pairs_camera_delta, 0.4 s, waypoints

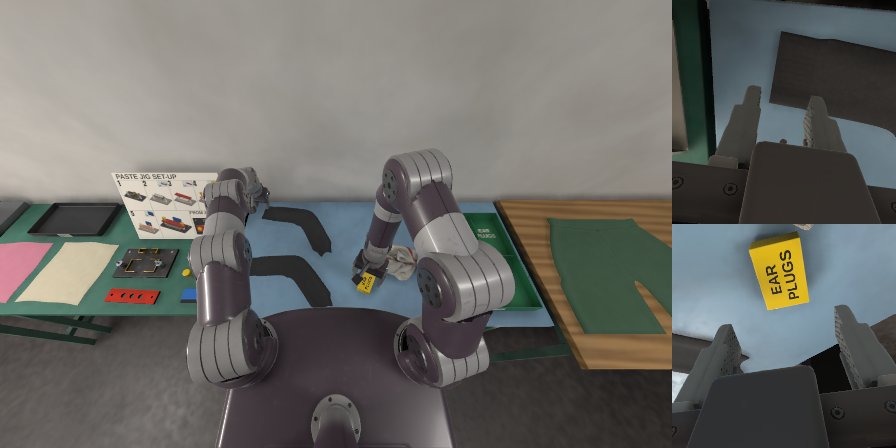R 110 185 785, -3 62 78, 89 37 -26, 80. L -329 -87 997, -5 35 93, 99 13 1, 38. Base. Head 0 56. Camera 863, 0 -56 -83

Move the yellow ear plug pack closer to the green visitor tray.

R: position x=+9 y=+35 z=+70 rotation rx=-3.1 ry=+1.8 rz=-3.4 grip=-4 | L: position x=+0 y=+0 z=+0 | base forward=+0 left=+0 turn_left=+0.0 | head pan=+0.1 tilt=+0.1
